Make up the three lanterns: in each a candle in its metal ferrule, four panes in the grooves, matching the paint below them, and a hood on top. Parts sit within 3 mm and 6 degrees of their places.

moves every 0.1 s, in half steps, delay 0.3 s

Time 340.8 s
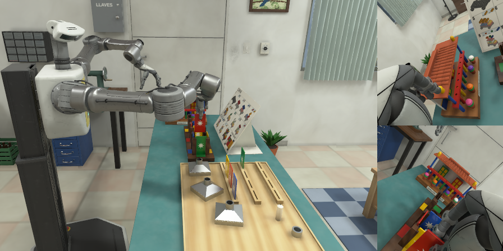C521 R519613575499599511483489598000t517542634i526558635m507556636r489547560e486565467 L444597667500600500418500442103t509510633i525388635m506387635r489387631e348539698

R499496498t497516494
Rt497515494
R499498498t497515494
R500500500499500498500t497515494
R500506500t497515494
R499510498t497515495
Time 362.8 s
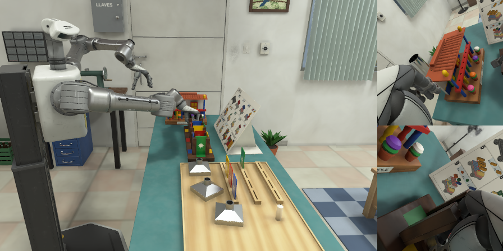C521 R511653637514597478592496539000t517542634i518559635m507548568r489547560e473592548 L432597663500600500425500434103t509510633i525388635m506387635r489387631e334538684

Ri499503500
Ri499504500
Rt500499500
R500496496
R501480497i500503500
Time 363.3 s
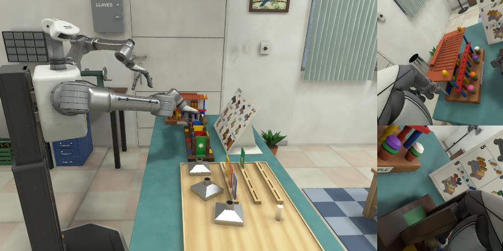C521 R511653637514597478592496539000t517538634i518560635m507548568r489547560e473592549 L432597663500600500425500434103t509510633i525388635m506387635r489387631e334538684

R501456497
R498426497i500499500
R498408497i500500501m500499505r500498505
R498416497t500499501
R500436496m500499508r500499506
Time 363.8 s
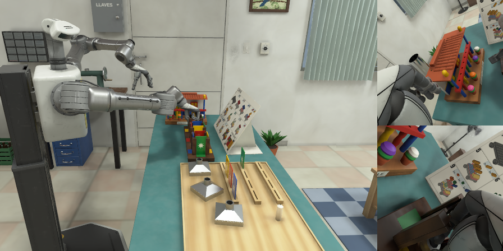C521 R511647637514596477592496539002t517538634i517564634m507548568r489547560e473590548 L432598663500600500425500434103t509510633i525388635m506387635r489387631e334538684

R498466497i500501500r500499506e500476507
R499486498i499501500m500501504r500499505
Rm500500502
Rm500500502
R498496497m500500502r500500501
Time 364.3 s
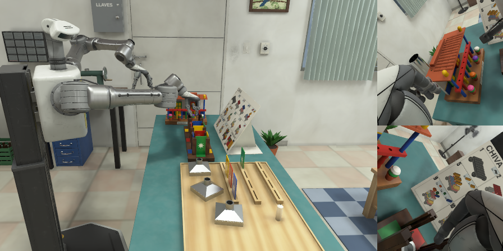C521 R511632637514596477592496539003t516537634i518564635m507547576r490544569e476581547 L432597663500600500425500434103t509510633i525388635m506387635r489387631e334538684

R498482497m500500502
R500472496
R500478496
hold
hold
R499498498
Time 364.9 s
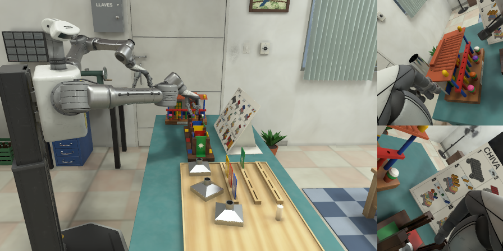C521 R511629637514596477592496539003t516537634i517565635m507547580r489544571e476579547 L432597663500600500425500434103t509510633i525388635m506387635r489387631e334538684

Rt500498501i500503501m500500502
Rt498487502i499516503m499500514
Rt495471502i501529502m498516538
Rt494461498i505536499m497546549
Rt495467496i509531497m499557538
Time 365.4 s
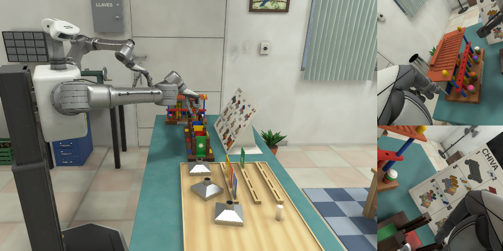C521 R511628637513596477592496539004t516536635i517566636m507547580r489544571e476578548 L432597663500600500425500434103t509510633i525388635m506387635r489387631e334538684

Rm502547515
Rm503525502
hold
Rt500499500
R500496496t501504501i500497501m500499500
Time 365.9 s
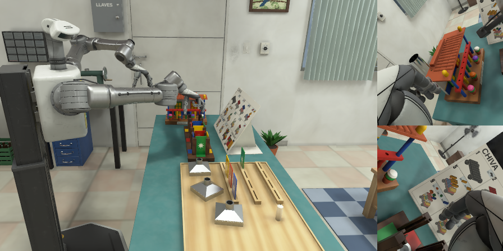C521 R511628637513596477592496539101t509491633i525611635m506606636r489544571e476578548 L432597663500600500425500434103t509510633i525388635m506387635r489387631e334538684

R503476486t501508501i500493501m500495500
R508456471t502511501i500490501m500492500
R519456439503500501500t502510500i500490500m500490500
R528474409503502501500t502510500i500491499m500489500e552494418
R538490391504504500500t502510500i500491499m500489500e555504402
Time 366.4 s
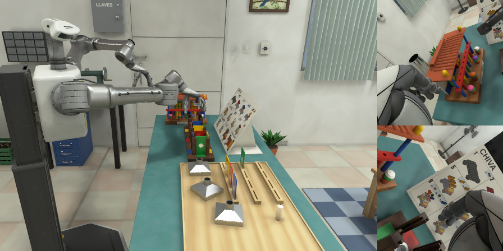C521 R512625635514596477592496539095t510496634i525606636m507609636r489544571e477578547 L432598663500600500425500434103t509510633i525388635m506387635r489387631e334538684

R539498389504506500500t502510500i500491500m500489500e547506402
R539504389504506500500t502510500i500490500m500490500
R537504390503506498500t502510500i500490500m500490500
R537504390503506498500t501509500i500489500m500489500
R539504389504506500500t501509500i500489500m500489500e520506396
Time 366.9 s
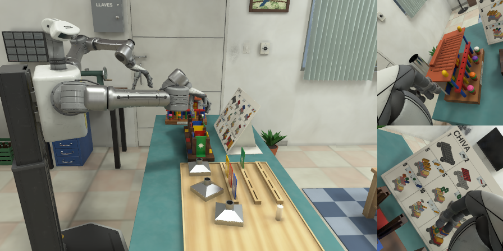C521 R520621612514597481593494536062t512513634i525590636m507591636r489544571e490576524 L432597663500600500425500434103t509510633i525388635m506387635r489387631e334538684

R538506387504506500500t500501500i501500500m500496500e514500394
R539504389504506500500t500506499i500497499m500496499r500500499
R537504390504506500500t500499500i500498500m500498500r500499500
R537502390506506499500t500502500i500495500m500496500
R537504390505506497500i500499500m500499500r500500501e490496400
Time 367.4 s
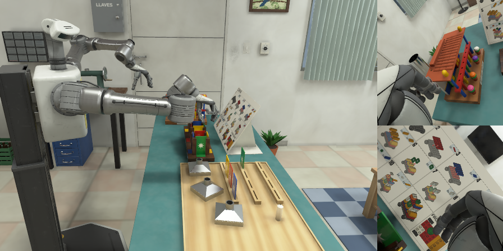C521 R530622583515598485595490531039t514523634i526579635m507578636r489544571e496578496 L432597663500600500425500434103t509510633i525388635m506387635r489387631e334538684

R537504390505506497500t501512498i500496499m500495498r500501499
R537504390503506498500t500500501i500499500m500499500r500501500
R538504391505506497500t500499500i500501500
R537504392505506497500t500508498i500496499m500496499r500500499e470488410
R536504391506506499500t500501500i500499500m500500501r500499500e466482415
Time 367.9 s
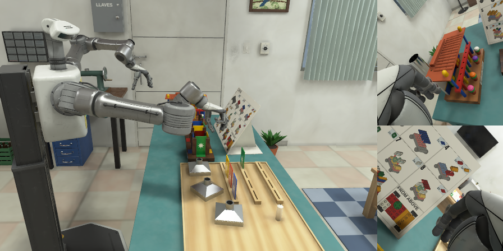C521 R539623555516598489596487525026t515531633i525573635m507573634r489544571e493578467 L432597663500600500425500434103t509510633i525388635m506387635r489387631e334538684

R536504391506506499500t500498501i500500501m500501501e463482417 Le507504503
R537504390505506497500r500500501e457486420
R537504392505506497500e457484428
R538500391507506496500e459474434
R536506391505506497500
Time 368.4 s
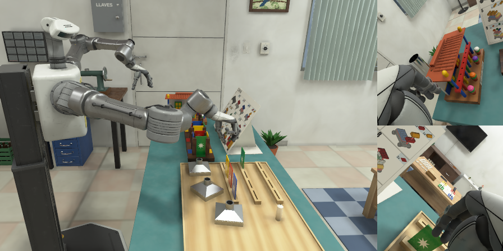C521 R549625527518598493597484520027t515529634i526573635m507573636r489543571e484575443 L432598663500600500425500434103t509510633i525388635m506387635r489387631e334537685

R536502391505506497500
R535502393505506497500
R537502392504506495500
R537504392504504495500
R537504392504504495500
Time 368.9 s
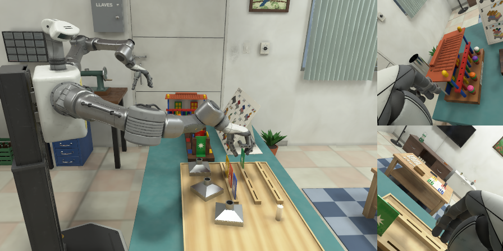C521 R559626498520598497597480514029t515528634i525573636m507573636r489544571e472569426 L432597663500600500425500434103t509510633i525388635m506387635r489387631e334538684

R537502392505504497500
R537502392505506497500e481482484
R535502393504506495500
R535502393504504495500
R533516397
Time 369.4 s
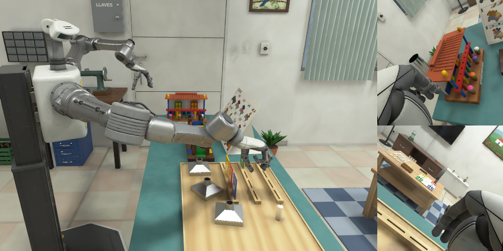C521 R569627470523597500597477509029t515528634i525573636m507573636r489544571e463564416 L432597663500600500425500434103t509510633i525388635m506387635r489387631e334538685

R531528405501502497500
R521542435
R509546466
R501530490
R499508498
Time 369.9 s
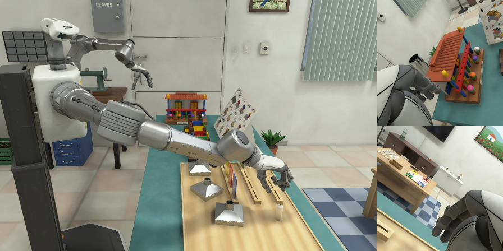C521 R578632444525597502597475506029t515528634i525573636m507573636r489544571e460563414 L432597663500600500425500434103t509510633i525388635m506387635r489387631e334538685

R497498502
hold
R498500501
R509514504
R520532506
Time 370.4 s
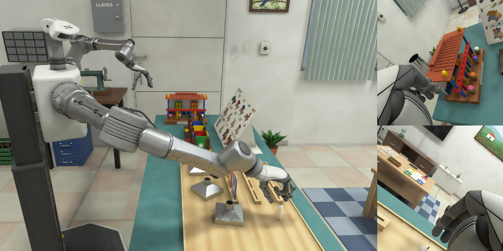C521 R579638441526597501596474506029t515528634i525573636m507573636r489544571e460568414 L432597663500600500425500434103t509510633i525388635m506387635r489387631e334538685

R518542506
R508540502t501503500i500498500m500498500
R500526500t501506500i500494500m500494500
R497508499502502499500t501506500
R496500500t501505500i500494500m500494500
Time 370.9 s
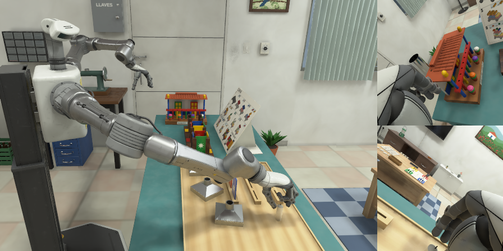C521 R582645442525597501597475506029t515528634i525573636m507573636r489544571e464573417 L432597663500600500425500434103t509510633i525388635m506387635r489387631e334538685

R496500500t501505500i500494500m500494500
R498502501t500502500i500494500m500494500
R498502501i500498499m500498499
Rt501510497i499495498m500496498r500500499
Rt502519494i498492497m499493496r500500497
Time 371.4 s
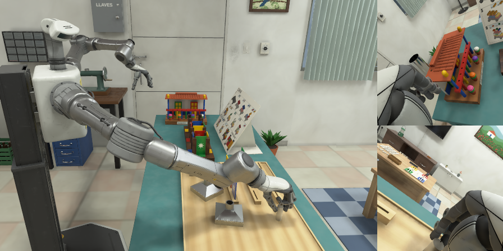C521 R582648442526597502597474505014t516534635i526565636m507564636r489544571e464576417 L432597663500600500425500434103t509510633i525388635m506387635r489387631e334538685

R498502501t502523491i498489496m499490495r500500497
Rt502522492r500500497
Rt502521493i498487496r500500497
Rt502520493r500500497
Rt502520493i497487495r500500497
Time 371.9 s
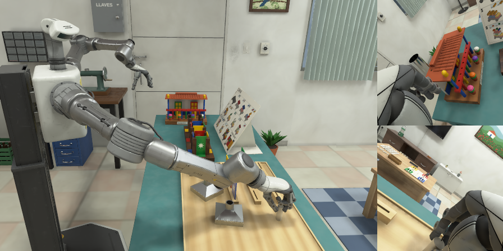C521 R582648442526597502597474505011t516537634i526565636m506563635r489544569e464577417 L432597663500600500425500434103t509510633i525388635m506387635r489387631e334538685

Rt502521493r500501497
R497498499t502521492r500501497
R497478499t502521493r500501497
R497452502t502521493
R489426521t502521493m500492497r500501498
R481414545t502521492e496442498
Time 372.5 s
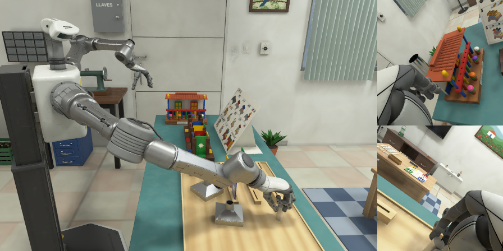C521 R582648442526597502597474505010t516537634i526565636m506562635r489544564e464577417 L432597663500600500425500434103t509510633i525388635m506387635r489387631e334538685

R471426570t501521492r499502499e497454499
R465446590t501521493
R462470602t501521493
R461480604t501521492i497487495
R460486605501500502500t501521492
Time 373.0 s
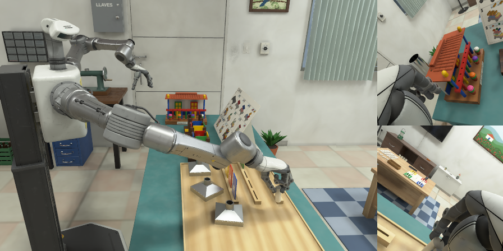C521 R579632450526597502596474505010t516537634i527565636m507562635r489546560e462565416 L432597663500600500425500434103t509510633i525388635m506387635r489387631e334538685

R460486605t501521492
R460486605t501520492
R458486606501500502500t501520492e533514534
R460486605t501521492
R460488605t501521493m500493497
